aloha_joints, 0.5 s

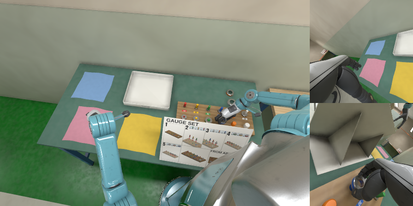R joints -52 60 16 96 112 -44 -94, 186 -446 919, 0 0 -100, 55 84 1, 39, tips 15 20 124, 22 74 125, 4 75 125. L joints 50 1 -29 91 7 -101 29, 559 83 1191, 0 0 -100, -100 0 0, 96, tips 15 12 123, 21 -106 124, 4 -106 125. Torso joints 498. Base. Camera 201 138 1834, 35 -38 -86, -75 -66 -2
[0.880, 0.018, -0.502, 1.582, 0.119, -1.757, 0.512, 1.00, 0.015, 0.012, 0.123, 0.021, -0.106, 0.124, 0.004, -0.106, 0.125, -0.912, 1.045, 0.274, 1.675, 1.961, -0.765, -1.643, 0.41, 0.015, 0.020, 0.124, 0.022, 0.074, 0.125, 0.004, 0.075, 0.125, 0.498, 0.000, 0.000, 0.000]

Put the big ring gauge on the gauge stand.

[0.880, 0.018, -0.502, 1.583, 0.119, -1.758, 0.512, 1.00, 0.015, 0.012, 0.123, 0.021, -0.106, 0.124, 0.004, -0.106, 0.125, -0.895, 1.044, 0.244, 1.662, 1.955, -0.746, -1.652, 0.26, 0.016, 0.038, 0.120, 0.021, 0.061, 0.123, 0.004, 0.069, 0.124, 0.498, 0.000, 0.000, 0.000]
